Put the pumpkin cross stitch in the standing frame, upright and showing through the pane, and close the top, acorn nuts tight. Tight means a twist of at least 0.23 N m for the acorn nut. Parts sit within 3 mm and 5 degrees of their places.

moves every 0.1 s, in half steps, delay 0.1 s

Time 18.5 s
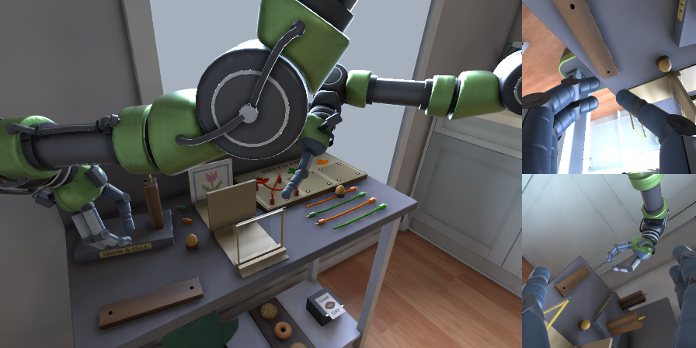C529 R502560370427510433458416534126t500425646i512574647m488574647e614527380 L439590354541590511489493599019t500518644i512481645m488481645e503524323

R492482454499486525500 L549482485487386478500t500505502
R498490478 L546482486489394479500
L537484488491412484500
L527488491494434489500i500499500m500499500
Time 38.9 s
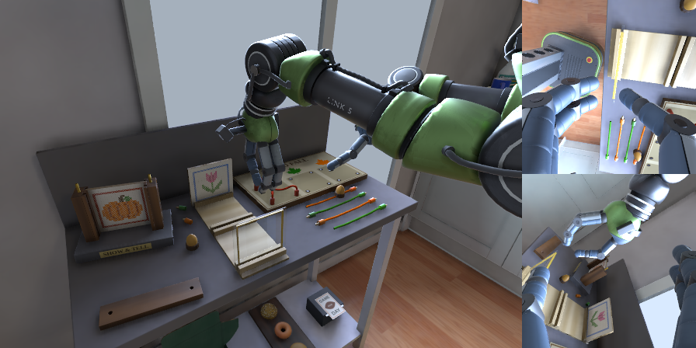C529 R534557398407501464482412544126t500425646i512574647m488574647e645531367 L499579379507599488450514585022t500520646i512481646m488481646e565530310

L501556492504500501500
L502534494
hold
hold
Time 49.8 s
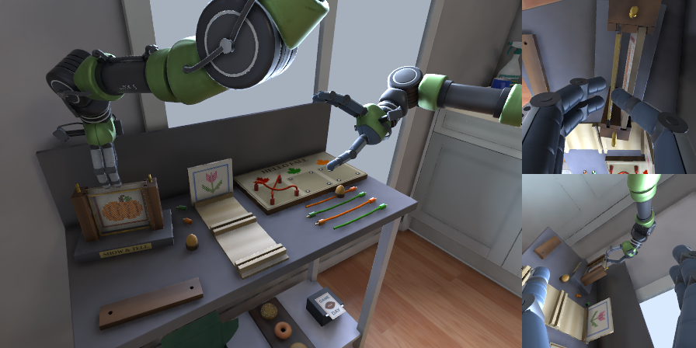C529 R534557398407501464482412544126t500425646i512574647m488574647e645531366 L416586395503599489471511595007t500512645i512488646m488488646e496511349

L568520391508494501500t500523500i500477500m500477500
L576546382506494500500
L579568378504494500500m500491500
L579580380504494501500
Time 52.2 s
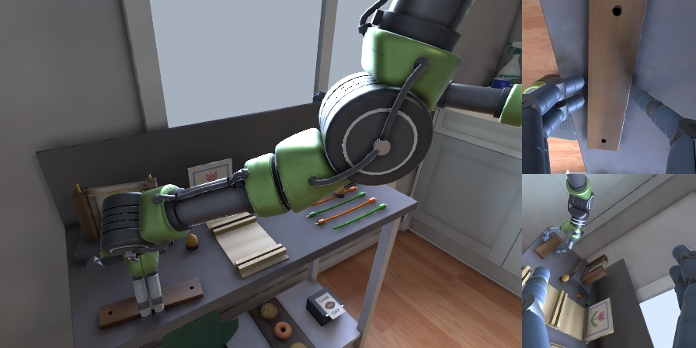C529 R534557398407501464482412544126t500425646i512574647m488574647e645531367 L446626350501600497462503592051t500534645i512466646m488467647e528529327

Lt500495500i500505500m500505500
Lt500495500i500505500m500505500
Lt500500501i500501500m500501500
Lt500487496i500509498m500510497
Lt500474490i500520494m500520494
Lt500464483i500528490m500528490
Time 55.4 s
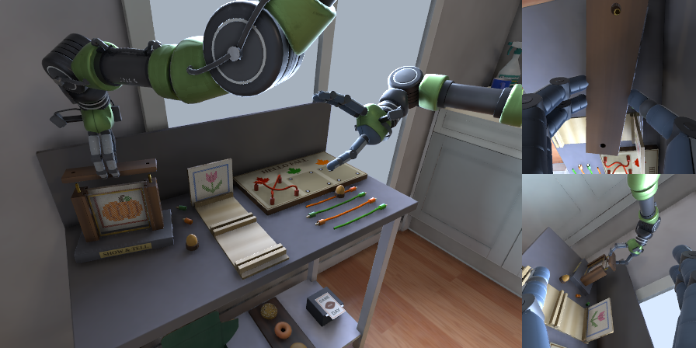C529 R534557398407501464482412544126t500425646i512574647m488574647e645531366 L415580399501600496471504596039t500527644i512471646m488471646e498512349

L501508498
L498518499499500502500
L498524499
L500522500
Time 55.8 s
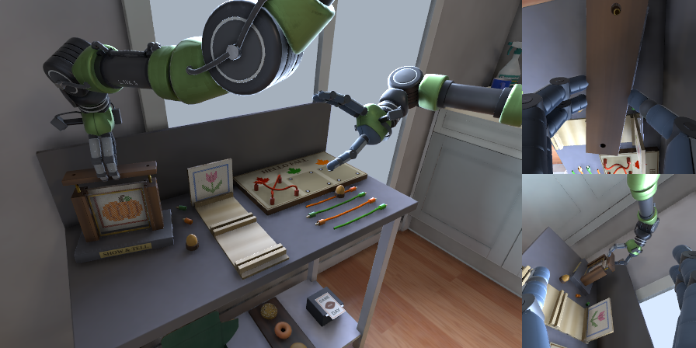C529 R534557398407501464482412544126t500425646i512574647m488574647e645531366 L414582399501600495471505596039t500527644i512471646m488471646e497512349

L503518499
L503516499t500468486i500530489
hold
hold
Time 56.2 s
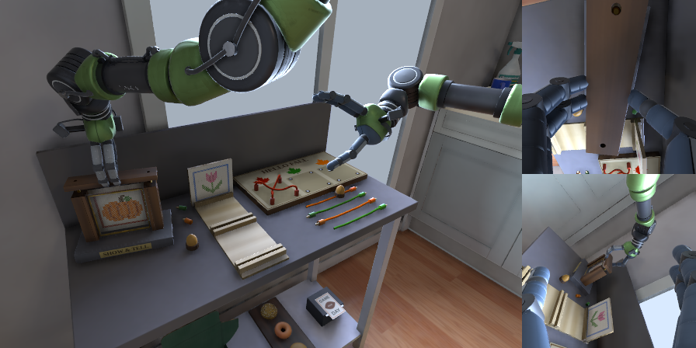C529 R534557398407501464482412544126t500425646i512574647m488574647e645531366 L414586399501600495471505596039t500527644i512471646m488471646e496511349

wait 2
L503504497
L503512497
L503516497
L503514499t500475491i500523493m500523493
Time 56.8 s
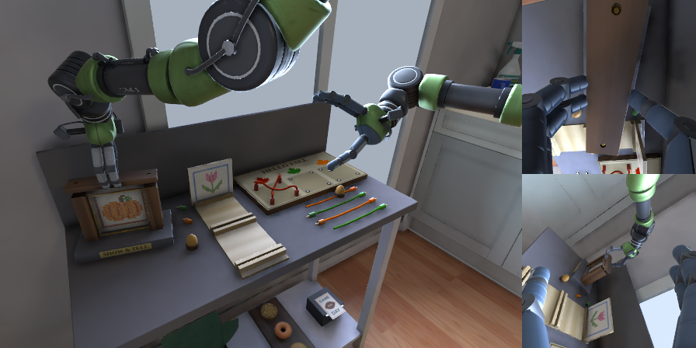C529 R534557398407501464482412544126t500425646i512574647m488574647e645531366 L414587399500600495471505595039t500527644i512471646m488471646e496510350

L503508499t500491498i500508499m500508499
Lt500501500i500499500m500499500
Lt500502500i500498500m500498500
Lt500502500i500497500m500497500
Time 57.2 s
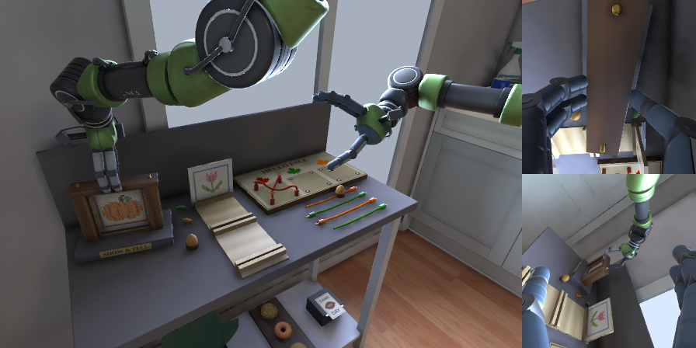C529 R534557398407501464482412544126t500425646i512574647m488574647e645531366 L414589399500600495471505596041t500529645i512470647m488470647e495510350

Lt500503500i500497500m500497500
hold
Lt500503500
hold
Lt500502501
Lt500502501
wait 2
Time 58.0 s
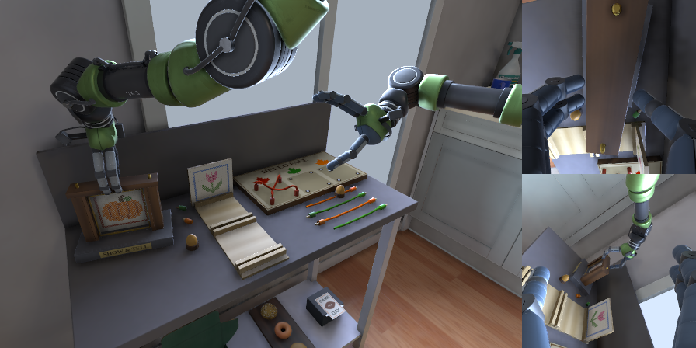C529 R534557398407501464482412544126t500425646i512574647m488574647e645531366 L414589399500600495471505596051t500535645i512466647m488466647e495510350

R513502510508500497500t500508500i500492500m500492500 L503482499
R526506521517498494500t500512500i500488500m500488500 L504466500
R548512542532496489500t500511500i500489500m500489500 L512450509499504497500
R567518560548494482500t500510499i500490499m500490499 L526442521498510495500t500496500i500504500m500504500
R585524578561492476500t500511500i500489500m500489500 L552452548497516492500t500495499m500504499
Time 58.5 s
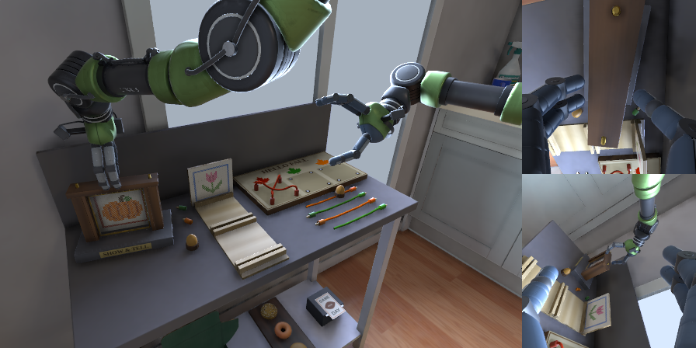C529 R537559401407507463479409536109t500436646i512562647m488562647e646531366 L414585400501600495471505596052t500535645i512466647m488466647e497511349

R598526590568492473500t500511500i500489500m500489500 L579470572495520492500t500484496i500512497m500513497
R606528597574490471500t500512500i500488500m500488500 L606492593494522489500t500496500i500503500m500503500
R608528598574490469500t500511500i500489500m500489500 L622506601493524491500t500488497i500510498m500510498
R608530598577490468500t500511500i500489500m500489500 L629518604495524492500t500506502i500497501m500496501
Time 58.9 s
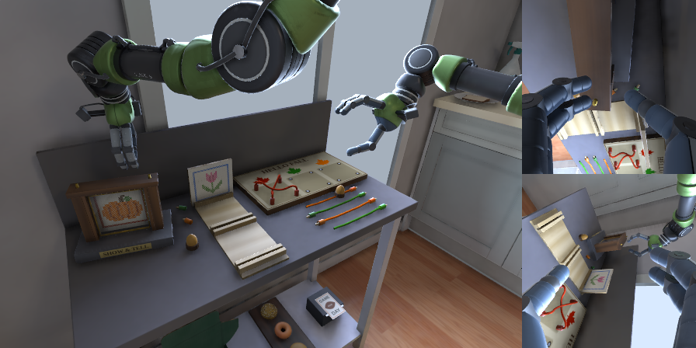C529 R552564415412532466466406500083t500449646i512549647m488549647e648531366 L425580410505600492481508598032t500524644i512474645m488475645e500512354

R607530595578492466500t500511500i500488500m500488500 L632524601496524494500i500496501m500496501
R607528595578492466500t500512500i500488500m500488500 L637528596498522495500
R607528595576490465500t500512500i500488500m500488500 L641528591499522497500
R609528596576490465500t500512500i500488500m500488500 L645526586499522497500
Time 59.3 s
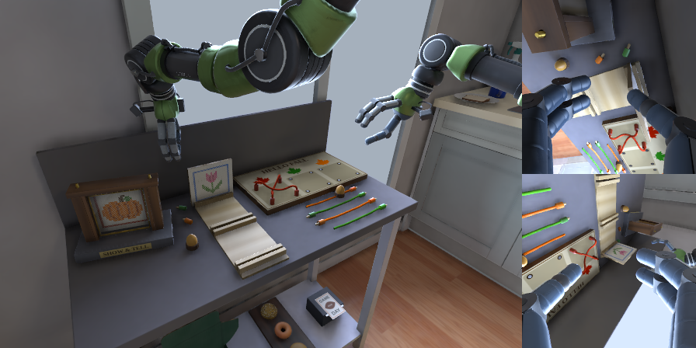C529 R569570432422559482451423459055t500463646i512535647m488535647e652532363 L446583428507599488495512599040t500529645i512472646m488472646e509514360

R608528593574490464500t500513500i500487500m500487500 L646528582499522497500
R602526587571490467500t500513500i500487500m500487500 L649530575499522497500
R590524578564492469500t500513500i500487500m500487500 L652534568498524499500
R570518562550494476500t500506498i500495498m500495498 L654538556497524501500
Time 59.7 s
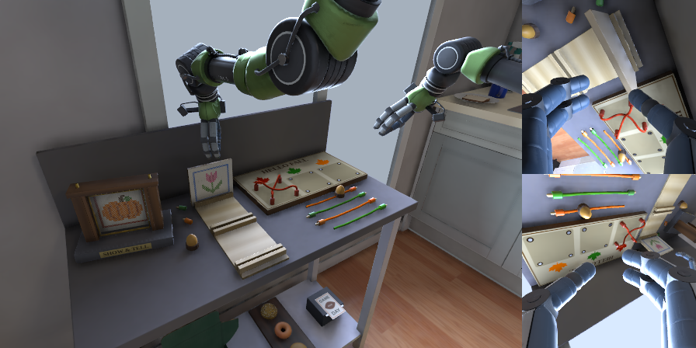C529 R587575449435576506443457430025t500479646i512521647m488521647e655532358 L470588442507599486508513599041t500530645i512471646m488472646e518516365

R550512543537496482500t500516493i500487495m500487495 L658542546496524500500
R529506524t500504499i500497499m500497499 L660544536496524500500
R513502510510498495500t500512495i500490497m500490497 L663542529496524500500
Rt500517491i500486494m500486494 L664540519497526501500
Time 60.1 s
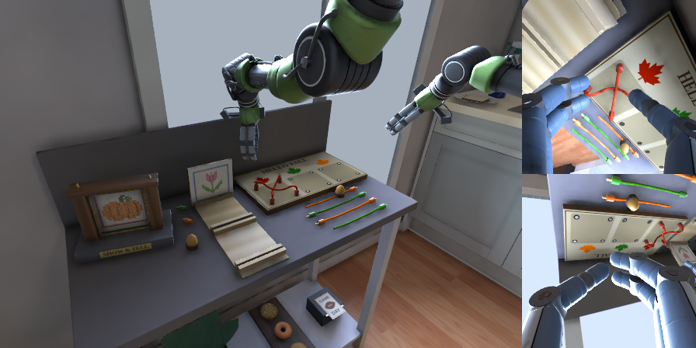C529 R597577458443579523442481421000t500493642i512509644m488509644e657532354 L496595451504598483522516596041t500530645i512471646m488472646e528518368

Rt500497501i500502501m500502501 L665534511497526501500
Rt500496503i500502502m500502502 L668528503499526502500
Rt500490505i500506503m500506503 L669522497501524503500
Ri500504502m500504502 L670520489503524503500
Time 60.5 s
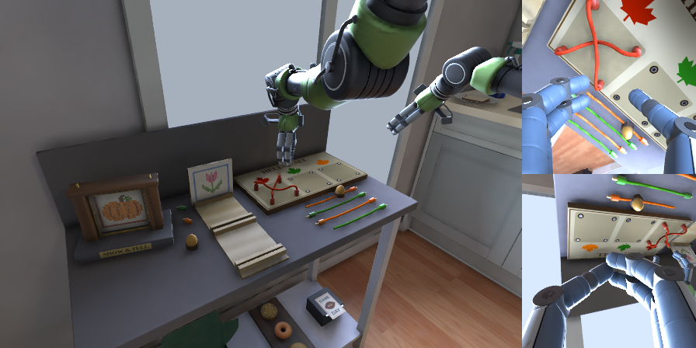C529 R597578459444579524442483420000t500494642i512507644m488507644e657532354 L523602454500598480536518592041t500530645i512471646m488472646e539520369

L667518485506524502500
L656524479506524502500
L635530477507522505500
L598538480507516505500
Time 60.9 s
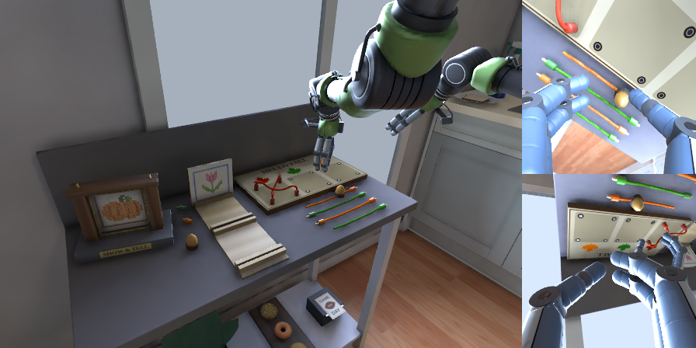C529 R597578459444579524442483420005t500488645i512511646m488511646e657532354 L551605453495598483548517586041t500530645i512471646m488472646e549523364

L559538486505512504500
L524528492504506501500
L508514497
hold
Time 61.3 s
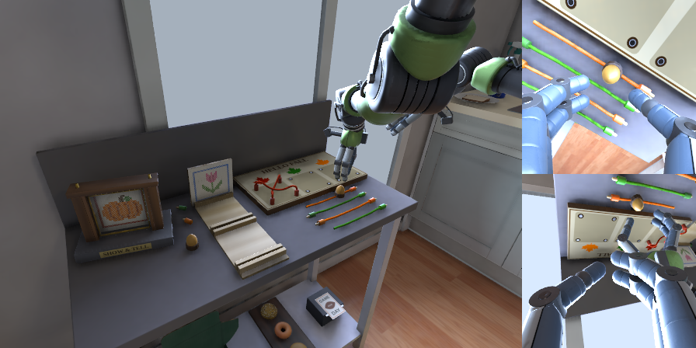C529 R597578459444579524442483420006t500488645i512511646m488511646e657532354 L564612451491599486554517582041t500530645i512471646m488472646e553524363

hold
hold
hold
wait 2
R497500497 L498500499
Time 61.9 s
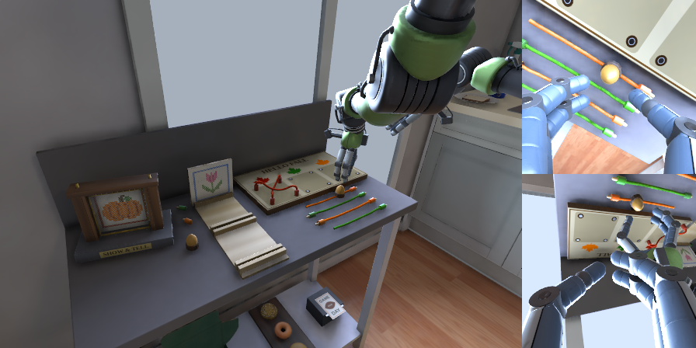C529 R597578459444579524442483420006t500488645i512511646m488511646e657532354 L564612451491599486555516582041t500530645i512471646m488472646e553524363

L496500499
hold
hold
hold
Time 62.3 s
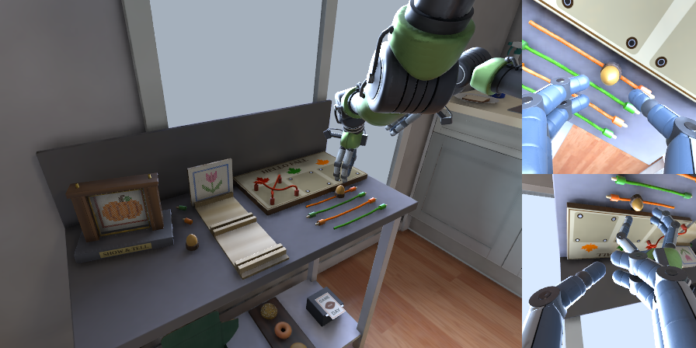C529 R597578459444579524442483420006t500488645i512511646m488511646e657532354 L564612451491599486555516582041t500530645i512471646m488472646e553524363

hold
L497512497
L495526496
L495542496
L496550499t500496500i500504500m500504500
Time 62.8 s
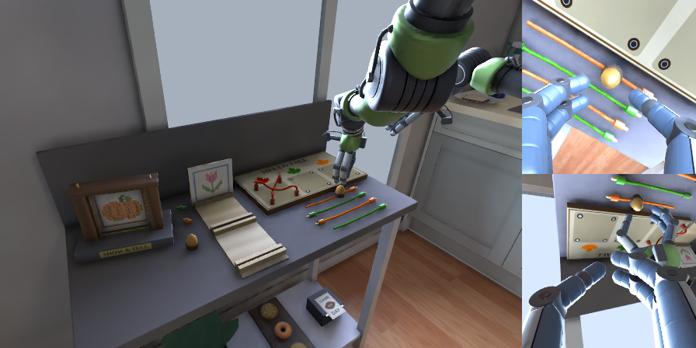C529 R597578459444579524442483420006t500488645i512511646m488511646e657532354 L563615451491599486555516582041t500530645i512471646m488472646e553524364

L498550499t500495500i500505500m500505500
L499542497t500495500i500505500
L499526497t500495500i500505500m500505500
Lt500495500i500505500m500504500
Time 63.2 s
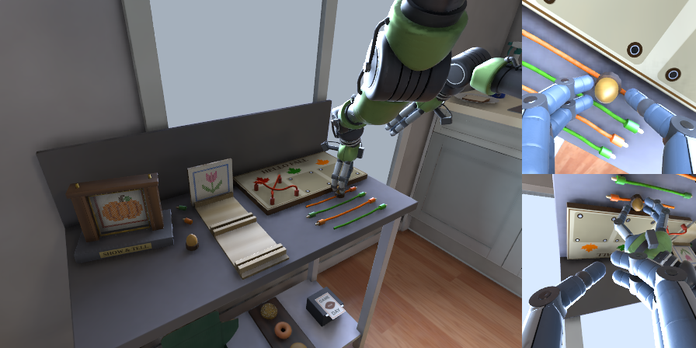C529 R597578459444579524442483420006t500488645i512511646m488511646e657532354 L563624451491599486555516582030t500524645i512477646m488477646e553520370

Lt500495500i500505500m500504500
Lt500495500i500505500m500505500
Lt500495500i500505500
Lt500498500i500501500m500504500
